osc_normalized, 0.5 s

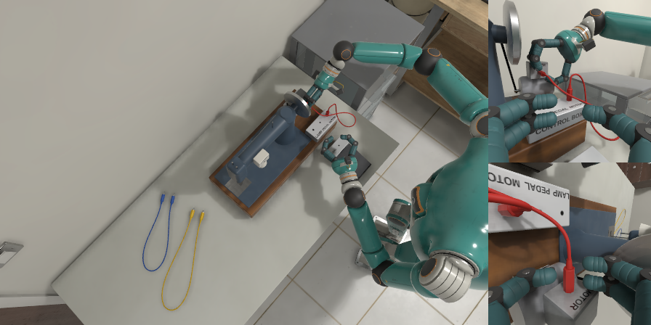R 624 -160 944, 18 73 -65, 12 64 76, 27, tips 0 -23 129, 12 22 130, -12 22 130. L 484 -101 937, 63 -78 2, -78 -63 0, 27, tips 0 22 129, 12 -21 131, -12 -22 131. Base. Camera 472 492 2295, 19 -25 -95, -89 -45 -6

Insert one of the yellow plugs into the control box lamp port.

[-0.012, -0.201, 0.334, 0.004, -0.135, 0.078, 0.57, 0.000, 0.000, 0.000, 0.000, 0.000, 0.000, 0.000, 0.000, 0.000, 0.000, 0.000, 0.000, 0.000, 0.000, 0.000, 0.58, 0.000, 0.000, 0.000, 0.000, 0.000, 0.000, 0.000, 0.000, 0.000, 0.000, 0.000, 0.000]
